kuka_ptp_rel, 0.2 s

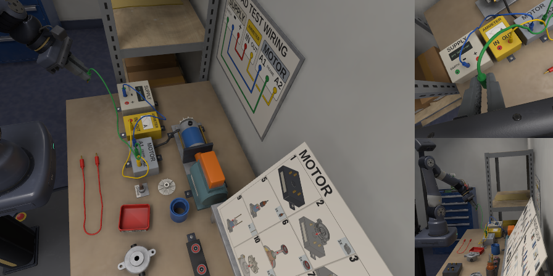R joints -54 0 121 -41 50 95, 329 182 231, 57 -7 -82, -25 -97 -8, 11. Torso joints 541. Base. Camera 430 -483 765, 28 53 -80, 94 -31 12

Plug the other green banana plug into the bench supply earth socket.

PTP_REL {A1 -4.37, A2 4.11, A3 -0.96, A4 -12.24, A5 -0.17, A6 11.60}
GRIP(0.0)
